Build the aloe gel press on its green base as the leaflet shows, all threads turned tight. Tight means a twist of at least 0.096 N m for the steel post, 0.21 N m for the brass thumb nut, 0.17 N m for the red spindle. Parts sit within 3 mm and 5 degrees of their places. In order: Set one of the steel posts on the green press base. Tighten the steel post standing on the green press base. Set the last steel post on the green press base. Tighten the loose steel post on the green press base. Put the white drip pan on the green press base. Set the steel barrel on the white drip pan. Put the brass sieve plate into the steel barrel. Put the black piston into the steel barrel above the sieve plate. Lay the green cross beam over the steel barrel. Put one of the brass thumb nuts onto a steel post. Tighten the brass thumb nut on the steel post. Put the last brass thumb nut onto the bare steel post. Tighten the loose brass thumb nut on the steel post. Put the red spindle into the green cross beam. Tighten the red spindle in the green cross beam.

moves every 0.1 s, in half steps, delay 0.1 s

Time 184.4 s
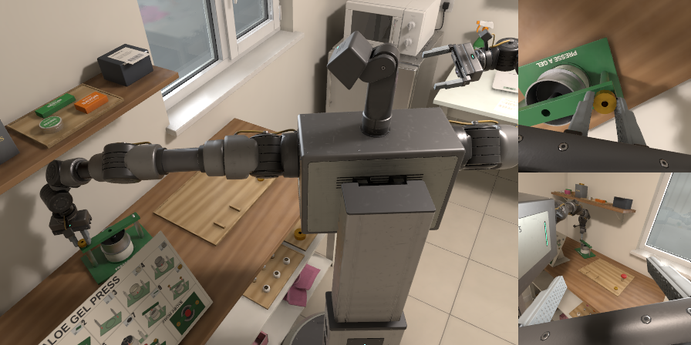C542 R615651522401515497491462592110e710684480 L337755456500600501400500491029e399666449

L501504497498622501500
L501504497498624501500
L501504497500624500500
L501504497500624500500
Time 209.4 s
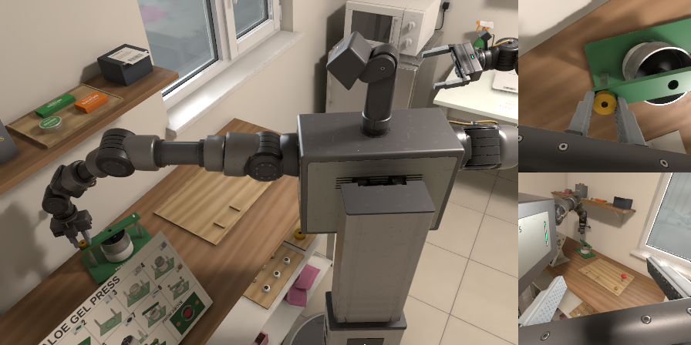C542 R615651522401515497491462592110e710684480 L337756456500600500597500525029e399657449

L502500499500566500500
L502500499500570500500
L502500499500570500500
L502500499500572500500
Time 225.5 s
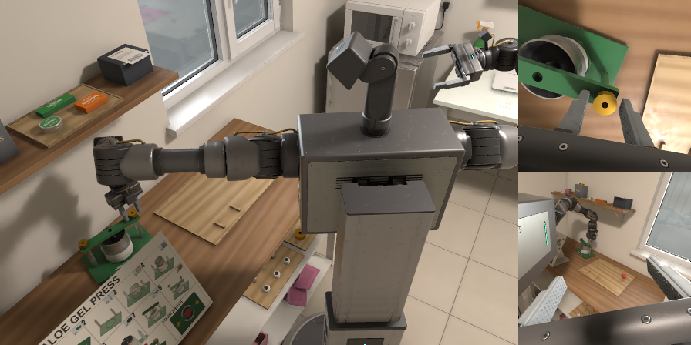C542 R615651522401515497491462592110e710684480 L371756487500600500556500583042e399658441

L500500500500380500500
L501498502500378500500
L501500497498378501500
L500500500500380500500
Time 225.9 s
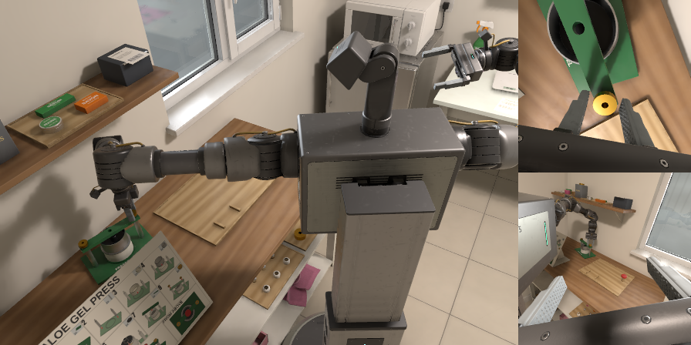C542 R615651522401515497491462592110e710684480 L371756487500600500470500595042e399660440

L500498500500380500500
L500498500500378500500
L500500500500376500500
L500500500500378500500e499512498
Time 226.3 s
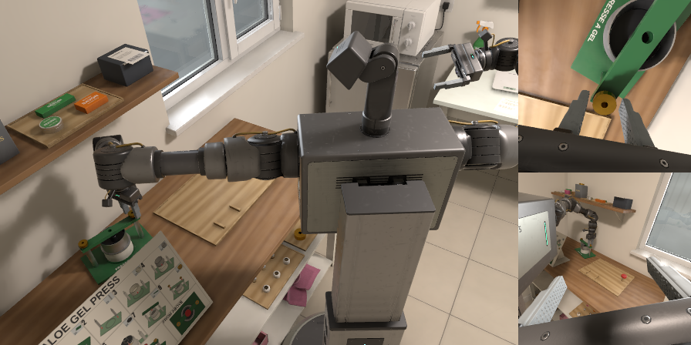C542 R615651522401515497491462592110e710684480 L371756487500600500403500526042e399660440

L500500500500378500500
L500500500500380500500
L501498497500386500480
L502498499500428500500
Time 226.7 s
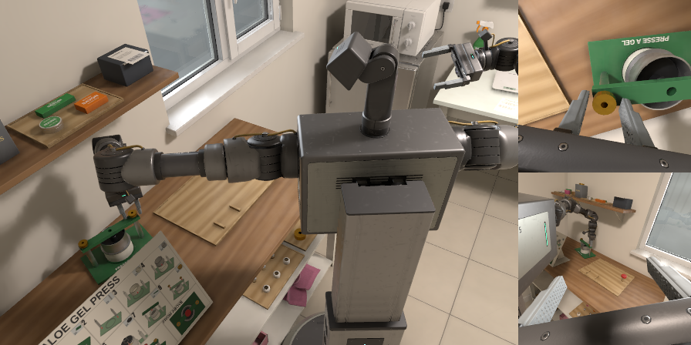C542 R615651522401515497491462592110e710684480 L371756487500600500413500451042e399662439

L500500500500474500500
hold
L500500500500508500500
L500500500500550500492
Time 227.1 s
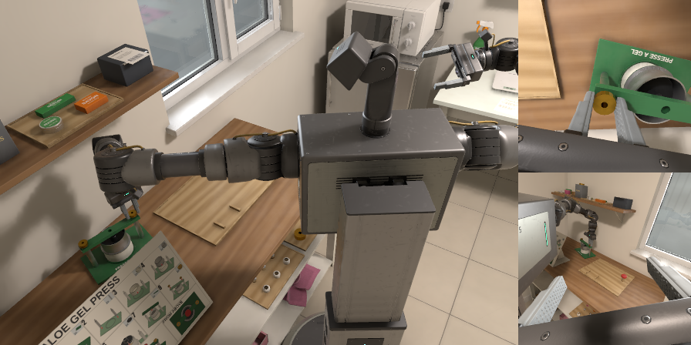C542 R615651522401515497491462592110e710684480 L371755487500600500425500434028e399662439

L500500500500594500500
L500500500500618500500
L500500500500622500500e497500499
L500500500500622500500
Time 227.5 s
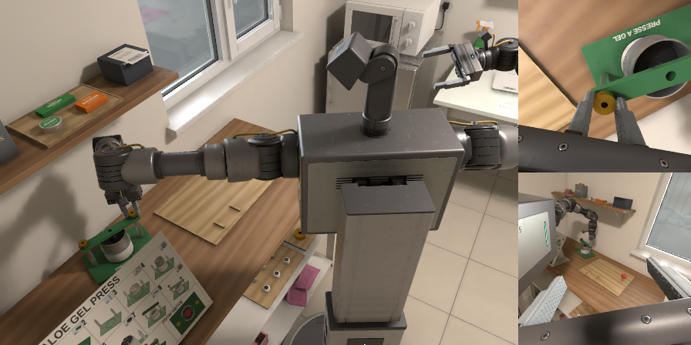C542 R615651522401515497491462592110e710684480 L371755487500600500400500496028e399661439

L500500500499622498500
L500500500500622500500
L502500499500620500500
L502500499500622500500
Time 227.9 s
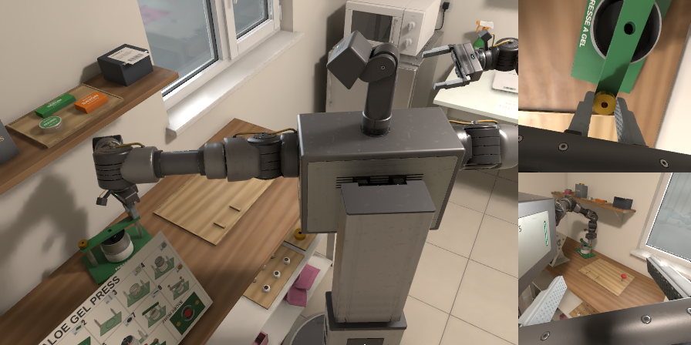C542 R615651522401515497491462592110e710684480 L371755487500600500435500576028e399660440

L502500499500622500500e501500502
L502502499500622500500
L502502499500622500500
L502502499500622500500
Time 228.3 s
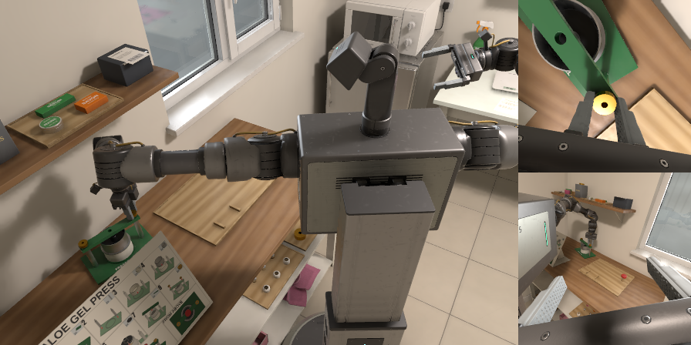C542 R615651522401515497491462592110e710684480 L371756487500600500530500595028e399659440

L502502499500620500500
L502502499500622500500
L501502497500624500500e500498500
L501502497500622500500
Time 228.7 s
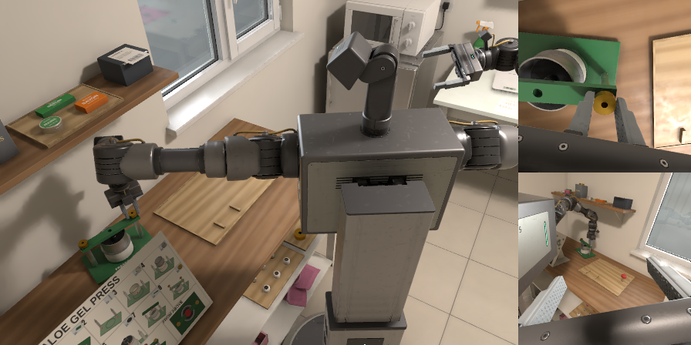C542 R615651522401515497491462592110e710684480 L371756487500600500593500537028e399657441

L501502497500622500500
L501502497500622500500
L499502498500622500500
L499502498500622500500e499500504
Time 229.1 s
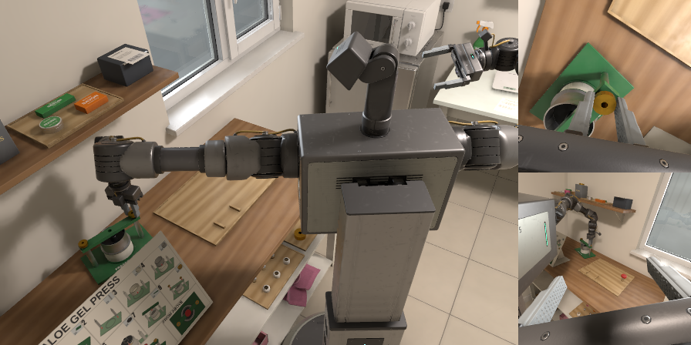C542 R615651522401515497491462592110e710684480 L371756487500600500592500460028e399656441

L499502498500612500500
L499502498500572500500
hold
hold
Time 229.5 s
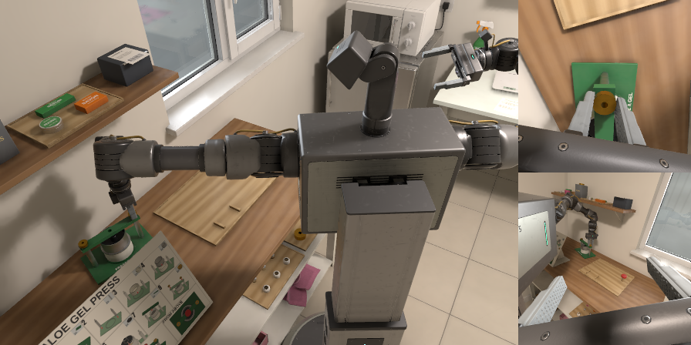C542 R615651522401515497491462592110e710684480 L371756487500600500548500412028e399656442

L499500498500500500500
hold
L499500498500500500514
hold
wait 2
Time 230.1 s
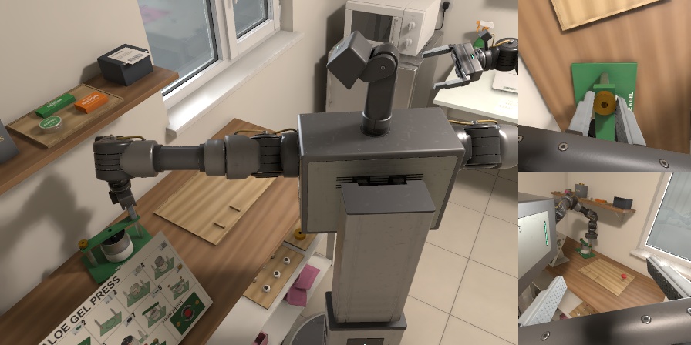C542 R615651522401515497491462592110e710684480 L371756487500600500548500412035e399656442

hold
L501500502
L501500502500490500500
L501500502500450500500
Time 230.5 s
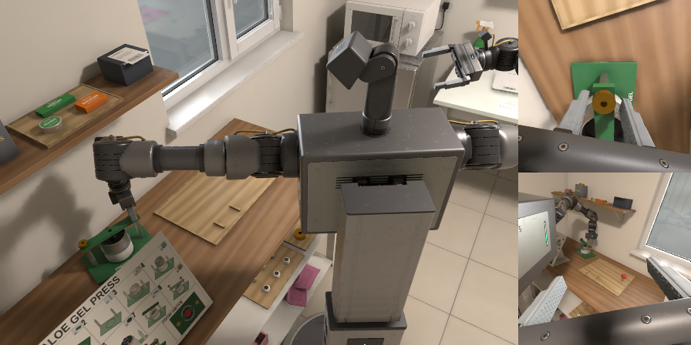C542 R615651522401515497491462592110e710684480 L371756487500600500548500412042e399656442

L500500500500406500500
L500500500500384500500
L500500500500380500500
L500500500500378500500e499512492
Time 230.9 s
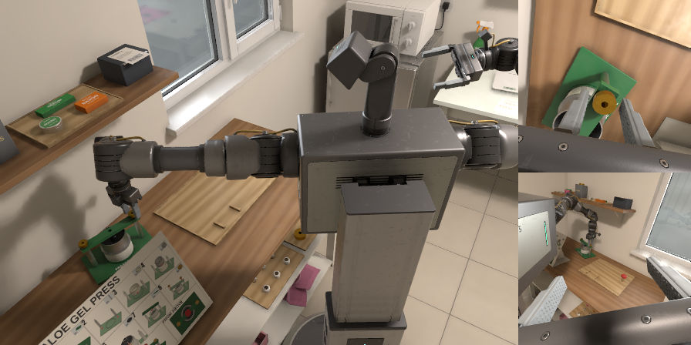C542 R615651522401515497491462592110e710684480 L371756487500600500593500463042e399656441

L500500500500378500500
L500500500500380500500
L501500497498380501500
L502500499498378501500
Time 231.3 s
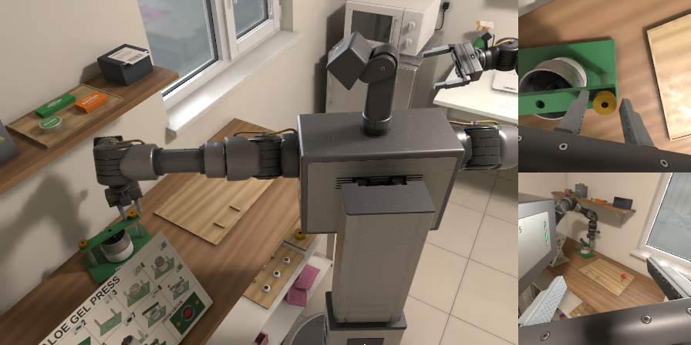C542 R615651522401515497491462592110e710684480 L371756487500600500587500550042e399658441

L500500500500378500500
L500498500500380500500
L500498500500380500500
L500500500500380500500e499510498
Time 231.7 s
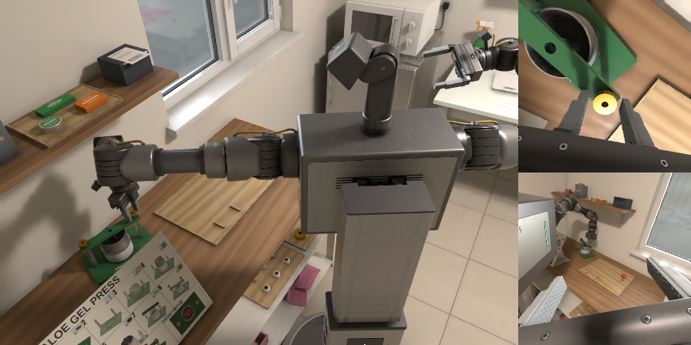C542 R615651522401515497491462592110e710684480 L371756487500600500504500600042e399659440

L500500500500378500500
L500500500500378500500
L499500498500378500500
L500500500500378500500
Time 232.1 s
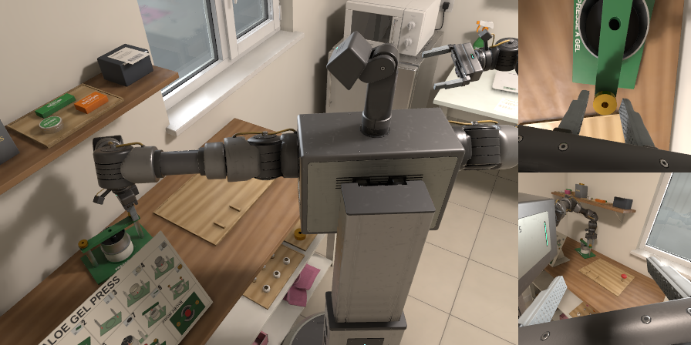C542 R615651522401515497491462592110e710684480 L371756487500600500432500574042e399660440

L500500500500378500500e499510498
L500500500500378500500
L500500500500378500500
L501500497498380501500
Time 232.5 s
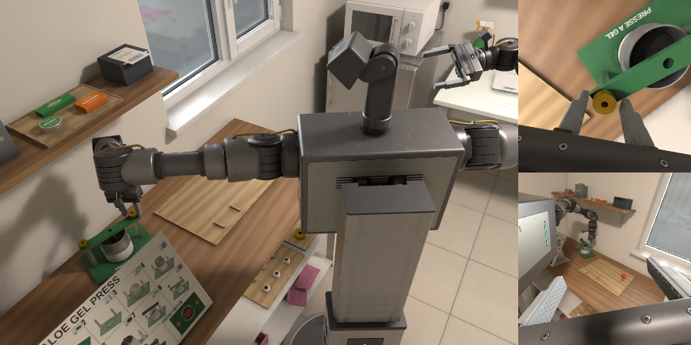C542 R615651522401515497491462592110e710684480 L371756487500600500402500482042e399661439

L500500500500386500479
L501500502500428500500
hold
hold
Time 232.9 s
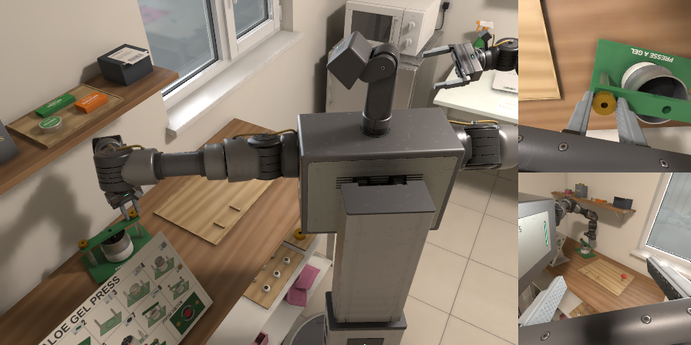C542 R615651522401515497491462592110e710684480 L371756487500600500426500433029e399662439

L500498500500508500500
L500498500500550500500
L500498500500596500491e500502500
L500500500500616500500
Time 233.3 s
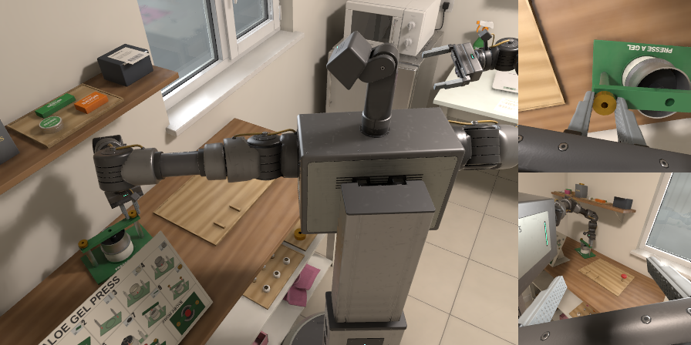C542 R615651522401515497491462592110e710684480 L371756487500600500411500454029e399661439

L500500500500620500500
L500500500500622500500
L500500500500620500500
L500500500500620500500
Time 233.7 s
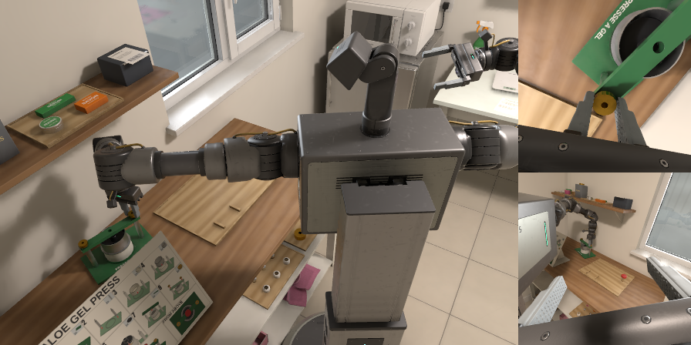C542 R615651522401515497491462592110e710684480 L371756487500600500408500540029e399661440

L502500499500622500500
L502500499500624500500e499498498
L502500499499622498500
L502500499499622498500
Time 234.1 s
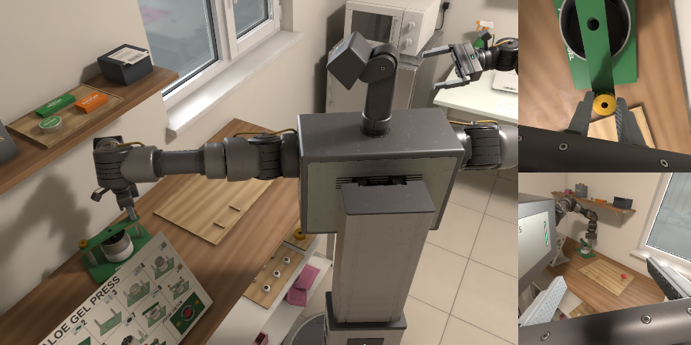C542 R615651522401515497491462592110e710684480 L371756487500600500474500596029e399659440

L502500499500622500500
L502500499500622500500
L502500499500622500500e499498498
L502500499500624500500
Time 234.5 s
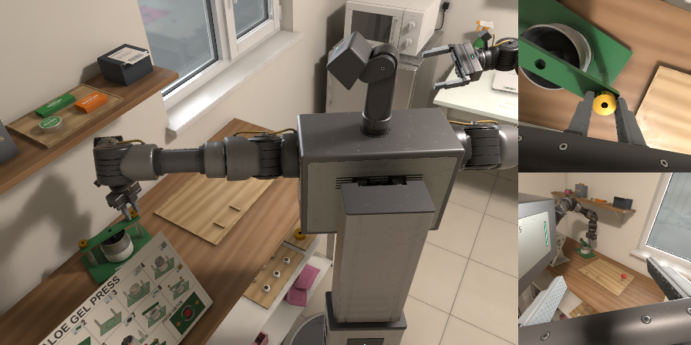C542 R615651522401515497491462592110e710684480 L371756487500600500559500581029e399658441

L502500499500622500500
L501500497500620500500
L499500498500620500500
L499500498500622500500
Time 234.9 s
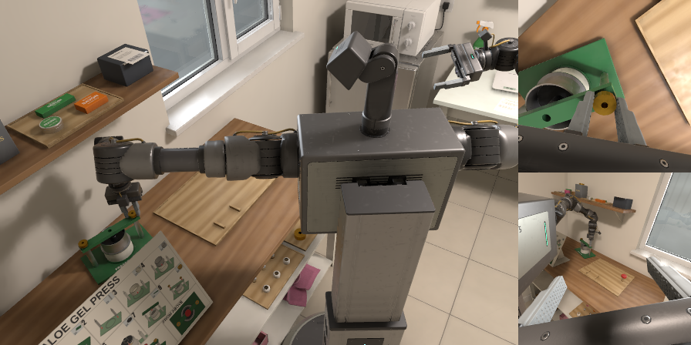C542 R615651522401515497491462592110e710684480 L371756487500600500600500504029e399657441

L499500498500622500500e499502498
L499500498500622500500
L500500500500614500500
L500500500500572500500
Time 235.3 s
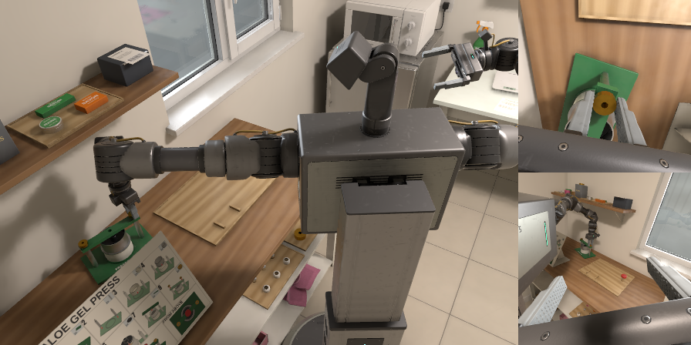C542 R615651522401515497491462592110e710684480 L371756487500600500566500425029e399657441

L500500500500528500500
hold
hold
L499500498500500500513
hold
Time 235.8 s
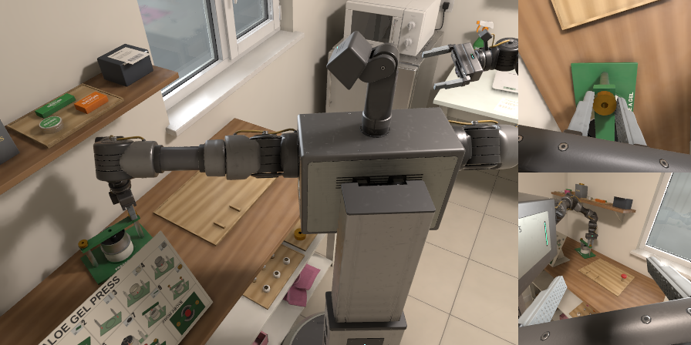C542 R615651522401515497491462592110e710684480 L371756487500600500548500412029e399656442

hold
hold
L500498500500490500500
L501498502500450500500
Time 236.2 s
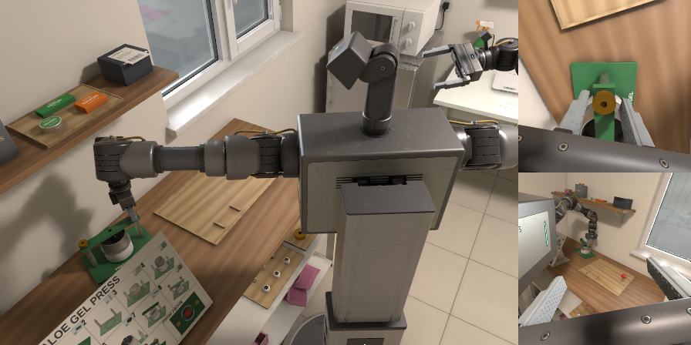C542 R615651522401515497491462592110e710684480 L371756487500600500548500413042e399656442

L501500502500406500500
L502500499500384500500
L501500497500378500500
L500500500500378500500
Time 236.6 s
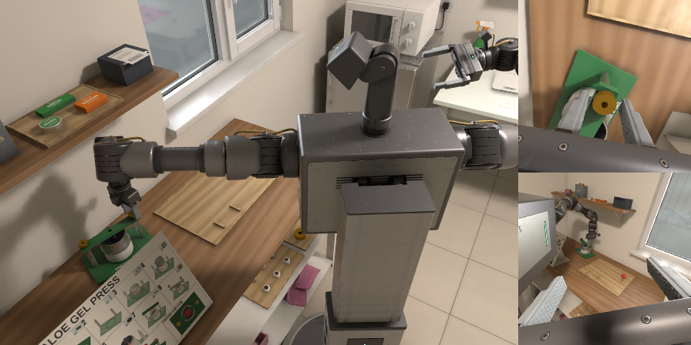C542 R615651522401515497491462592110e710684480 L371756487500600500588500453042e399657442

L500500500500378500500
L500500500500380500500e499510492
L500500500500378500500
L500500500500378500500
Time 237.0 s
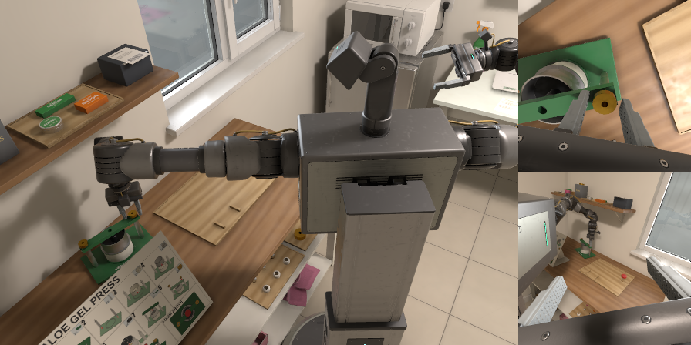C542 R615651522401515497491462592110e710684480 L371756487500600500592500540042e399658441

L500500500498378501500
L500500500498378501500
L500500500500378500500
L500498500500378500500
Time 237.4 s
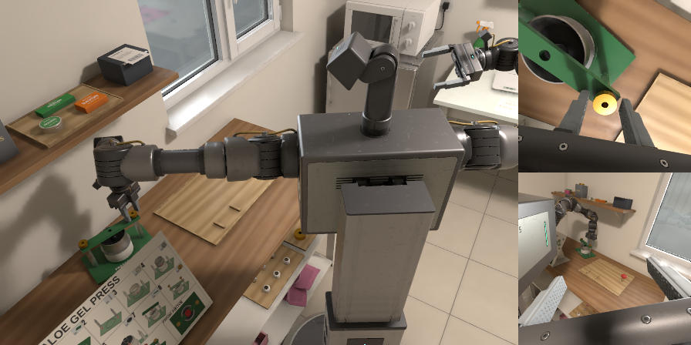C542 R615651522401515497491462592110e710684480 L371756487500600500526500596042e399659441

L500498500500378500500e499510498
L502500499500378500500
L500500500500378500500
L499500498500378500500
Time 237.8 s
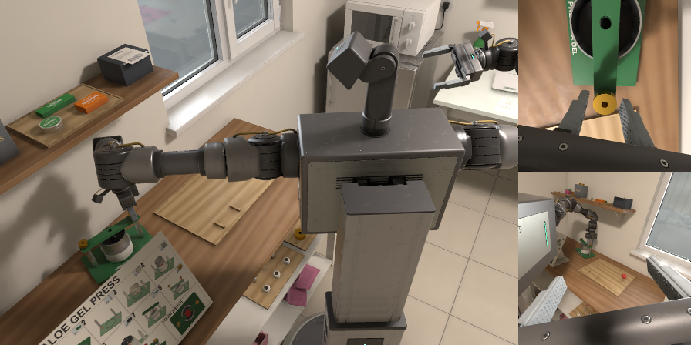C542 R615651522401515497491462592110e710684480 L371756487500600500441500581042e399660440

L501500502500380500500
L500500500500380500500
L500500500500380500500e499512498
L500500500500378500500
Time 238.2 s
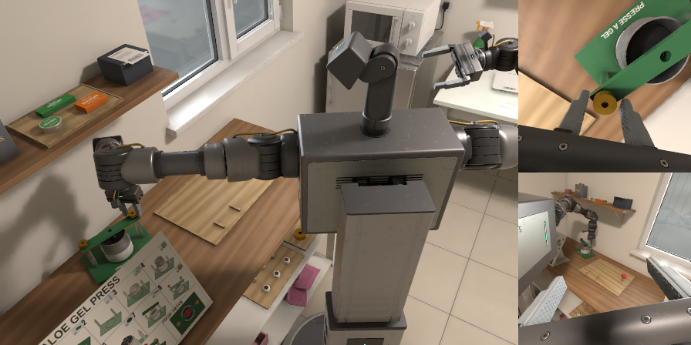C542 R615651522401515497491462592110e710684480 L371756487500600500400500504042e399661440

L500500500500386500480
L499500498499428498500
hold
L502498499500496500500
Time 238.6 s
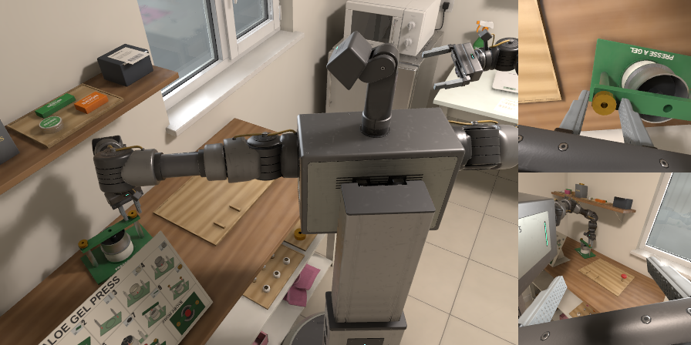C542 R615651522401515497491462592110e710684480 L371756487500600500425500434034e399662439

hold
hold
L500500500500510500492
L500500500500550500500
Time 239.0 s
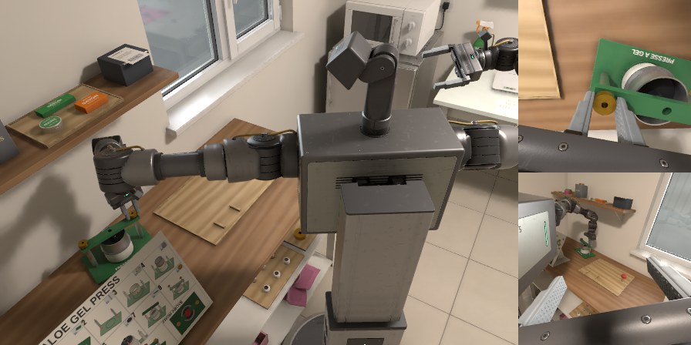C542 R615651522401515497491462592110e710684480 L371756487500600500426500433028e399662439

L500500500500594500500
L500500500500616500500
L500500500500622500500
L500500500500622500500e497500499
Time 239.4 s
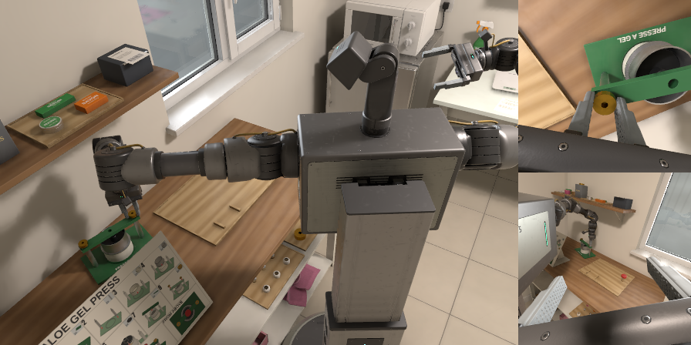C542 R615651522401515497491462592110e710684480 L371756487500600500401500485028e399661440

L500500500500622500500
L500500500500622500500
L502500499500622500500
L500500500500622500500
